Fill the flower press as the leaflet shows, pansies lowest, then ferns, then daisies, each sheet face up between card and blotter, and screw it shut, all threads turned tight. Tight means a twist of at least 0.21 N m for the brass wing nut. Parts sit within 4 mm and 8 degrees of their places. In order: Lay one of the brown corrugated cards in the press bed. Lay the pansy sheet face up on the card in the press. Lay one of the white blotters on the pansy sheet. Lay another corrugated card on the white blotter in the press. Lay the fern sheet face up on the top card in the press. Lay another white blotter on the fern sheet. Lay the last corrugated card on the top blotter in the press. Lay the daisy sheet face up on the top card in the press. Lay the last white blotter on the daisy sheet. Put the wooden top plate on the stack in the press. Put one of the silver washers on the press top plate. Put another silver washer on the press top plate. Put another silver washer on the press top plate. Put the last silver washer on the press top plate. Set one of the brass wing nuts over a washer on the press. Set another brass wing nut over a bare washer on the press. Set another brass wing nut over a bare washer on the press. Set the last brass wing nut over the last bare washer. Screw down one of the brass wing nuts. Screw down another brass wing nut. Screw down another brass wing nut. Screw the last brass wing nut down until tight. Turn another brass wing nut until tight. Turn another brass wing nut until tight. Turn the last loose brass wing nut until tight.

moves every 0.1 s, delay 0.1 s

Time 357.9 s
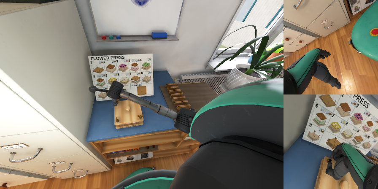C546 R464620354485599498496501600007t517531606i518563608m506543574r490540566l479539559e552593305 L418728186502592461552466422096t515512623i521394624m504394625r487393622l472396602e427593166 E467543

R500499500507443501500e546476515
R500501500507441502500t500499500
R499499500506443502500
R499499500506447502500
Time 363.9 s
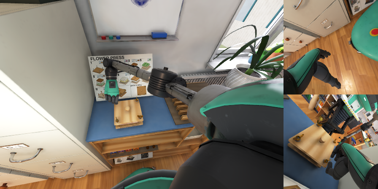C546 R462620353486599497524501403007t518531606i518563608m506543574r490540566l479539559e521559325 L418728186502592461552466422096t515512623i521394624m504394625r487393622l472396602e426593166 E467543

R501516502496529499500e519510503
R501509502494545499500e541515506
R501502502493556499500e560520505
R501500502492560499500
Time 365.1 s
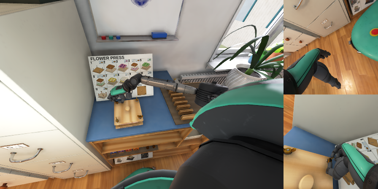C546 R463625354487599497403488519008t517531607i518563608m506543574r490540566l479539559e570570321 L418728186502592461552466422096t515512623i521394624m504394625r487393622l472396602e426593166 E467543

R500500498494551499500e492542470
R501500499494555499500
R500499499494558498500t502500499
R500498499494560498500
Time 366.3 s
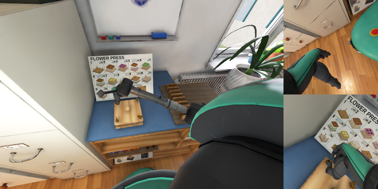C546 R463620354487599498448495585007t518532606i518563608m506543574r490540566l479539559e562588308 L418728186502592462552466422096t515512623i521394624m504394625r487393622l472396602e426593166 E467543

R499498501506446502500
R499498501506449503500
R499498501506450503500
R499499501506450503500
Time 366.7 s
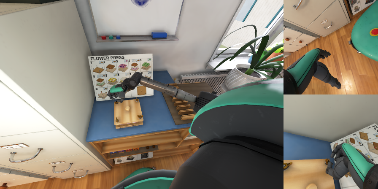C546 R463620354487599498404488527007t518531606i518563608m506543574r490540566l479539559e570578315 L418728186502592462552466422096t515512623i521394624m504394625r487393622l472396602e426593166 E467543

R499498500506448503500
R498498499506444502500
R498498499507441502500
R497498498507440502500
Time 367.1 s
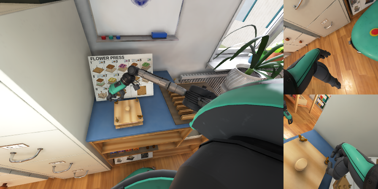C546 R463620354487599498412487454007t518531606i518563608m506543574r490540566l479539559e560575320 L418728186502592461552466422096t515512623i521394624m504394625r487393622l472396602e426593166 E467543

R498499498507440502500
R499498498507440501500e437471510
R500498498507440501500
R500498499508441501500
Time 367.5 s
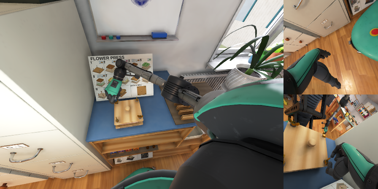C546 R463620354485599498475494403007t518531606i518563608m506543574r490540566l479539559e536568325 L418728186502592461552466422096t515512623i521394624m504394625r487393622l472396602e426593166 E467543

R500505499505462500500
R500514499501493499500
R501516500497524498500
R502509501494545498500
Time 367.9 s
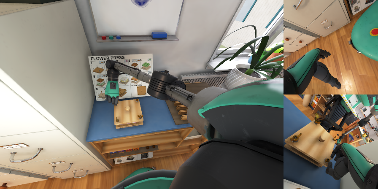C546 R462623354486599497511499401007t518531606i518563608m506543574r490540566l479539559e521562324 L418728186502592462552466422096t515512623i521394624m504394625r487393622l472396602e427593166 E467543

R501502503493556498500e559525502
R502500502493559498500
R502500501493559499500t501500501
R502499500492559500500
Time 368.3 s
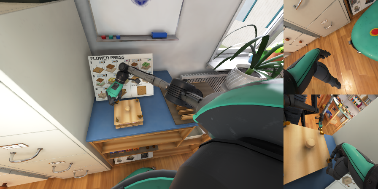C546 R463624354487599498439491421008t516531606i518563608m506543574r490540566l479539559e540571324 L418728186502592461552466422096t515512623i521394624m504394625r487393622l472396602e426593166 E467543

R502499500492558500500e558510485
R502500500493556499500t502500500
R502500499494553499500
R501500498494550500500
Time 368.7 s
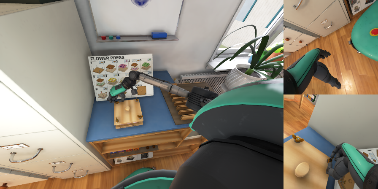C546 R463625355487599497401487489008t517531607i518563608m506543574r490540566l479539559e563576319 L418728186502592461552466422096t515512623i521394624m504394625r487393622l472396602e426593166 E467543

R500500498495547500500
R500500498495547499500t502501500
R500499498494548499500
R500499499494551499500
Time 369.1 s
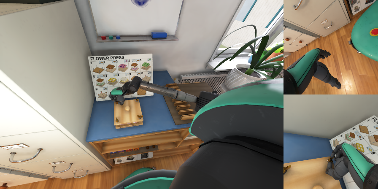C546 R464625354487599497416491553008t518531607i518563608m506543574r490540566l479539559e571577315 L418728186502592461552466422096t515512623i521394624m504394625r487393622l472396602e426593166 E467543

R499499499494556499500
R499498499494559498500
R499498499494560498500t501501499
R499493499496543498500
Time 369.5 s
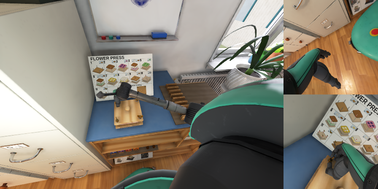C546 R464625354485599496477500597008t518530607i518563608m506543574r490540566l479539559e561588309 L418728186502592461552466422096t515512623i521394624m504394625r487393622l472396602e426593166 E467543

R499484499499514499500
R500482501503482500500
R501489502506459500500t500502499
R501497502507446501500t499501500e545477514
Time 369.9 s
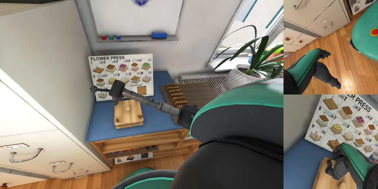C546 R464620354486599497485500599007t519531606i518563608m506543574r490540566l479539559e555591307 L418728186502592462552466422096t515512623i521394624m504394625r487393622l472396602e427593166 E467543

R500499501507441502500t499500500
R499498501507442502500
R498498500507445502500e519464521
R498498500507449503500e509459526
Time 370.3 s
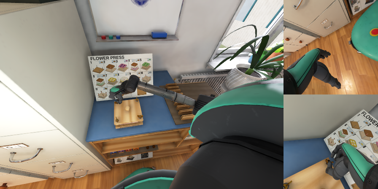C546 R463620354487599497419491558007t518531606i518563608m506543574r490540566l479539559e569581313 L418728186502592461552466422096t515512623i521394624m504394625r487393622l472396602e426593166 E467543

R500498502506452503500e499465523
R501498502505454502500
R499497501505452502500
R498498499506447502500
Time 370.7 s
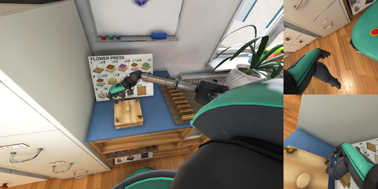C546 R463620354487599498401487495007t518531606i518563608m506543574r490540566l479539559e569568322 L418728186502592461552466422096t515512623i521394624m504394625r487393622l472396602e426593166 E467543

R497499499507444503500
R497498499507442502500
R498499498507441502500
R499498498507440501500
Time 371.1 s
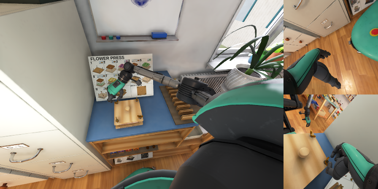C546 R463620354486599498434489426007t518531606i518563608m506543574r490540566l479539559e552569325 L418728186502592461552466422096t515512623i521394624m504394625r487393622l472396602e426593166 E467543

R500499498508440501500
R499498498508440500500
R500498499507451500500
R500498500504472499500
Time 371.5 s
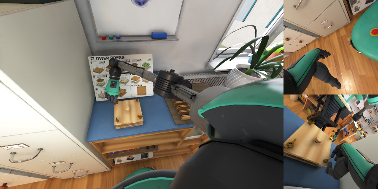C546 R462620354485599497510499400007t518531606i518563608m506543574r490540566l479539559e527562326 L418728186502592461552466422096t515512623i521394624m504394625r487393622l472396602e426593166 E467543

hold
hold
R501499500
hold
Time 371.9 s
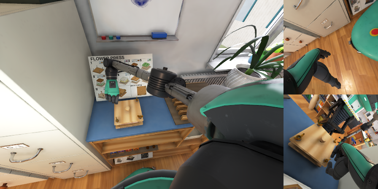C546 R462620354486599497524501403007t518531606i518563608m506543574r490540566l479539559e520559325 L418728186502592461552466422096t515512623i521394624m504394625r487393622l472396602e426593166 E467543

hold
R500509500499508500500
R501517501498518499500e509507501
R502516502495535499500e529513505
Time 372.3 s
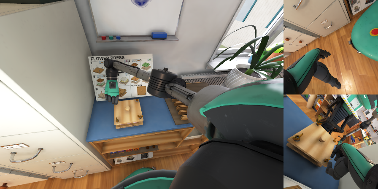C546 R462622354486599498517500402007t518531606i518563608m506543574r490540566l479539559e521560325 L418728186502592462552466422096t515512623i521394624m504394625r487393622l472396602e427593166 E467543

R502507502494550499500e550520507
R502501502493558499500e565523503
R502499501492559499500
R502499501492559499500
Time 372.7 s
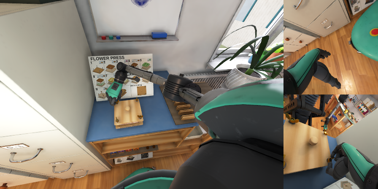C546 R463625354487599498452492413007t517531606i518563608m506543574r490540566l479539559e537566326 L418728186502592461552466422096t515512623i521394624m504394625r487393622l472396602e426593166 E467543

R501499501492559499500e563510489
R501499500493556500500
R502500500494552500500
R502500499495549500500
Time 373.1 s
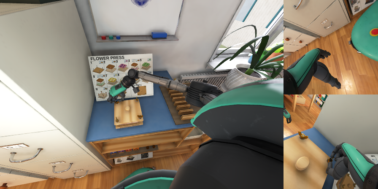C546 R463625355487599497404487475007t517531606i518563608m506543574r490540566l479539559e561571323 L418728186502592462552466422096t515512623i521394624m504394625r487393622l472396602e426593166 E467543

R501500499495547499500e524506488
R500500498494546500500t501499501e513523480
R499500498494549500500e500540470
R500500499494552499500e489541470
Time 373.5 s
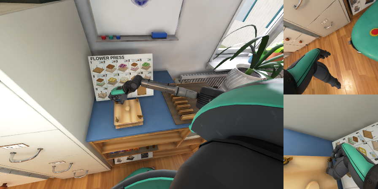C546 R464625354487599496409489540008t517531607i518563608m506543574r490540566l479539559e571573318 L418728186502592461552466422096t515512623i521394624m504394625r487393622l472396602e426593166 E467543

R501499500494556498500t501500500
R501499500494559498500
R501499500494561498500
R501498499494559498500t501501499
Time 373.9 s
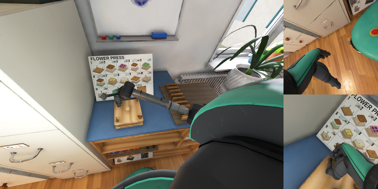C546 R464625354485599497463498593008t518530607i518563608m506543574r490540566l479539559e564588307 L418728186502592462552466422096t515512623i521394624m504394625r487393622l472396602e426593166 E467543

R500491499
R500482500500504499500
R501483502504474500500
R501491502506454500500t500502499e541482514
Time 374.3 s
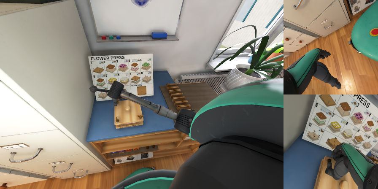C546 R464621354485599497496502600008t518530607i518563608m506543574r490540566l479539559e552594304 L418728186502592462552466422096t515512623i521394624m504394625r487393622l472396602e427593166 E467543

R501499501507443501500t499500500e546475516
R500500501507440502500
R499499501507443502500
R499499501507448503500
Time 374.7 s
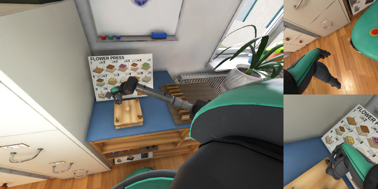C546 R464620354487599497427493568007t518531606i518563608m506543574r490540566l479539559e567585310 L418728186502592461552466422096t515512623i521394624m504394625r487393622l472396602e426593166 E467543

R499499501506450503500
R499499501505451502500
R499498501506450502500
R498498500506446503500
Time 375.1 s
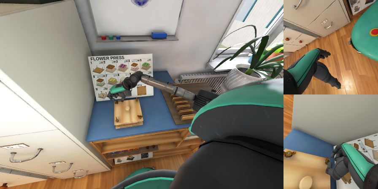C546 R464620354488599498401488505007t518531606i518563608m506543574r490540566l479539559e569577316 L418728186502592462552466422096t515512623i521394624m504394625r487393622l472396602e426593166 E467543

R498498499506442503500
R497498499506440502500
R498499498507440502500
R498499498507440502500
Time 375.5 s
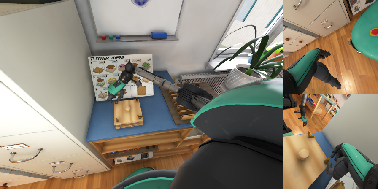C546 R463620355486599498428488432007t517531606i518563608m506543574r490540566l479539559e552574322 L418728186502592461552466422096t515512623i521394624m504394625r487393622l472396602e426593166 E467543

R499499498507440501500e438471508
R499498498508440501500
R500499499508446501500
R500507498504472500500
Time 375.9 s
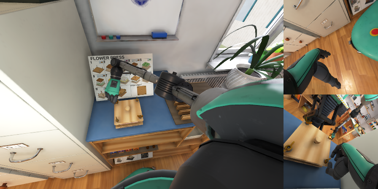C546 R463620354485599498502498400007t517531606i518563608m506543574r490540566l479539559e529564326 L418728186502592461552466422096t515512623i521394624m504394625r487393622l472396602e426593166 E467543

R501516499499502498500
R502515500496531497500
R501507502494549498500
R502501502493557498500
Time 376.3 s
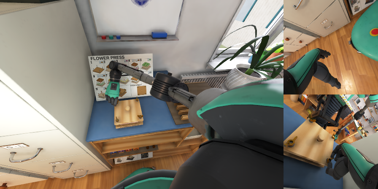C546 R463624354486599498490496401008t517531606i518563608m506543574r490540566l479539559e525564324 L418728186502592461552466422096t515512623i521394624m504394625r487393622l472396602e426593166 E467543

R502500501492559499500
R502500501492560499500
R502500500493560499500e562517485
R502499500493558499500t502500500
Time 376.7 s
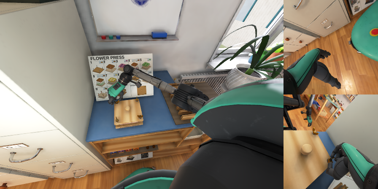C546 R463625354487599497421488440008t516531606i518563608m506543574r490540566l479539559e548575322 L418728186502592461552466422096t515512623i521394624m504394625r487393622l472396602e426593166 E467543

R502499499493555500500
R501500498493554500500e533513479
R500500498494553500500e517528469
R500500498494555499500e502536464
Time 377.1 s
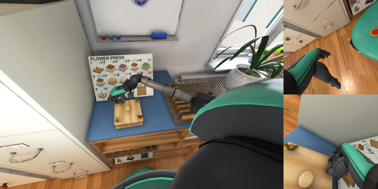C546 R464625354487599497402487514008t517531606i518563608m506543574r490540566l479539559e566579315 L418728186502592461552466422096t515512623i521394624m504394625r487393622l472396602e426593166 E467543

R501500499494556498500t501501500
R500499499494558498500
R500499499494559498500
R500499499493560498500
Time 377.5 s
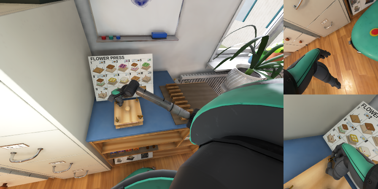C546 R464625354486599497440494580008t518531607i518563608m506543574r490540566l479539559e564592303 L418728186502592462552466422096t515512623i521394624m504394625r487393622l472396602e426593166 E467543

R500498499493560498500
R500493499496544498500
R500484500500514499500
R501483501502495499500
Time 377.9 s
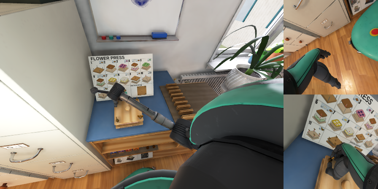C546 R464624354485599497503503600008t518530607i518563608m506543574r490540566l479539559e547599295 L418728186502592461552466422096t515512623i521394624m504394625r487393622l472396602e427593166 E467543

R502489501501493499500
R500496500500497500500
Rt499500500
hold
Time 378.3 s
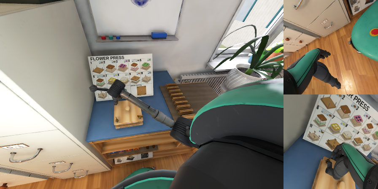C546 R464620354486599498496502600007t518531607i518563608m506543574r490540566l479539559e547599296 L418728186502592461552466422096t515512623i521394624m504394625r487393622l472396602e426593166 E467543

R503500500500498499500
R509499502501493499500
R516498504501488499500
R521497505501484498500
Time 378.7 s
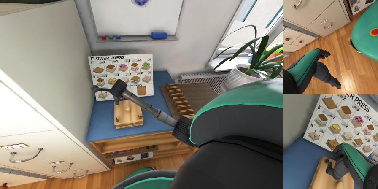C546 R466620355487599498489501599007t517531607i518563608m506543574r490540566l479539559e549598297 L418728186502592462552466422096t515512623i521394624m504394625r487393622l472396602e427593166 E467543

R524498506501482497500
R525497507502481497500
R525497506502481498500
R525497506501481498500
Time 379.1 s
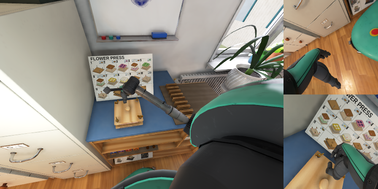C546 R476619357492600498465499594007t517531607i518563608m506543574r490540566l479539559e561596298 L418728186502592462552466422096t515512623i521394624m504394625r487393622l472396602e426593166 E467543

R525497506501481497500
R525497506501481497500
R525497506502480498500
R525497506501481498500
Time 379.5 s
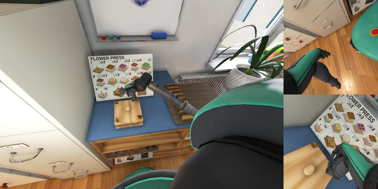C546 R486618359496600498441499581007t517531607i518563608m506543574r490540566l479539559e574590300 L418728186502592462552466422096t515512623i521394624m504394625r487393622l472396602e426593166 E467543

R522499505501483498500
R518505504501486498500
R512507503501491499500
hold
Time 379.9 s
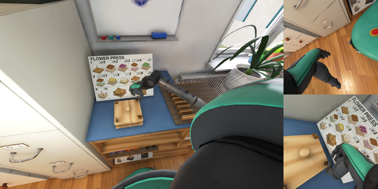C546 R495619361500600500424500565007t517531607i518563608m506543574r490540566l479539559e584583301 L418728186502592461552466422096t515512623i521394624m504394625r487393622l472396602e426593166 E467543

hold
hold
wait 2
R500509499500508500500
R500516498500518500500
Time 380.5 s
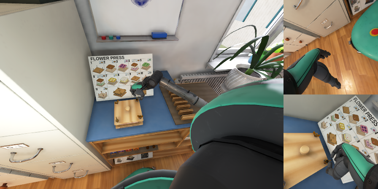C546 R495619361500600500423500564007t517531607i518563608m506543574r490540566l479539559e585582300 L418728186502592461552466422096t515512623i521394624m504394625r487393622l472396602e426593166 E467543

R500515496500535499500
R500505498501550499500
R500500498501558500500
R500499499501560500500
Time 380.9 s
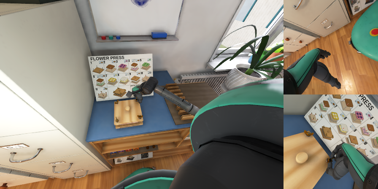C546 R496624361500600499458500591007t517531607i518563608m506543574r490540566l479539559e579591295 L418728186502592461552466422096t515512623i521394624m504394625r487393622l472396602e426593166 E467543

R499499499501560499500
R499497499501555498500t501500500
R498489499501529498500t502500499e468503506
R498482500500498499500
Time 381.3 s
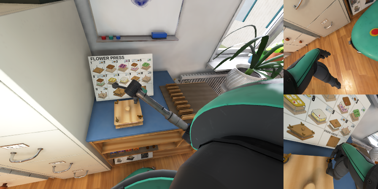C546 R496624361499600500537500593008t516531607i518563608m506543574r490540566l479539559e557600292 L418728186502592461552466422096t515512623i521394624m504394625r487393622l472396602e426593166 E467543

R500485501499468500500t502501499
R501494502499450500500
R501499501499442500500
R500499501499440501500t499500500e554474507
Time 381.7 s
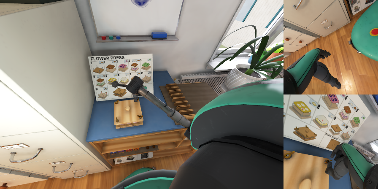C546 R496619361500600500508500600007t518531606i518563608m506543574r490540566l479539559e565597294 L418728186502592462552466422096t515512623i521394624m504394625r487393622l472396602e426593166 E467543

R499499500499440501500
R499499500500440501500
R499499501499440502500
R499499501499440502500
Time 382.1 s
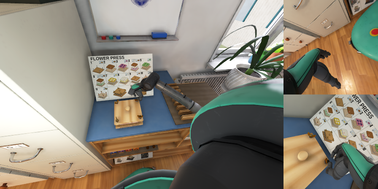C546 R495619360502600500431501573007t517531606i518563608m506543574r490540566l479539559e582586299 L418728186502592461552466422096t515512623i521394624m504394625r487393622l472396602e426593166 E467543

R499498501499440502500e490486523
R499499501498440502500
R498499500498440502500
R498499500498440502500
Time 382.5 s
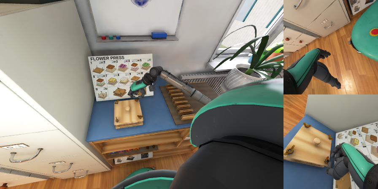C546 R495620361501600500400501498007t517531606i518563608m506543574r490540566l479539559e580579308 L418728186502592461552466422096t515512623i521394624m504394625r487393622l472396602e426593166 E467543

R498498499499439501500
R499498499499439501500
R499498499499440500500e451481526
R499499499499445500500e459474524
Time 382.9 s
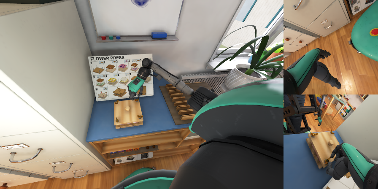C546 R495620361499600501435500424007t517531606i518563608m506543574r490540566l479539559e562576319 L418728186502592461552466422096t515512623i521394624m504394625r487393622l472396602e426593166 E467543

R500507500499471500500
R501515500500503499500
R502515500500532499500e526509491
R501506501501549500500e543511485
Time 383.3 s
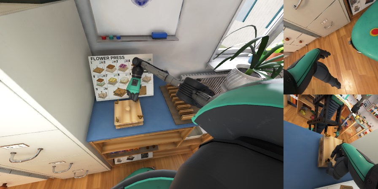C546 R495623361500600500471500404007t517531606i518563608m506543574r490540566l479539559e553570324 L418728186502592461552466422096t515512623i521394624m504394625r487393622l472396602e427593166 E467543

R501501501501558500500e552511479
R501499501501560500500
R501499501501561500500
R501499501501560501500
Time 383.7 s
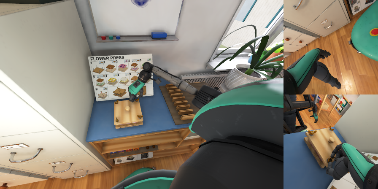C546 R495624361501600500414501449007t517531606i518563608m506543574r490540566l479539559e571574317 L418728186502592462552466422096t515512623i521394624m504394625r487393622l472396602e426593166 E467543

R501499501501557501500t501500500e539495477
R501499500501554501500
R501499500501552501500e517503483
R500499500501551500500
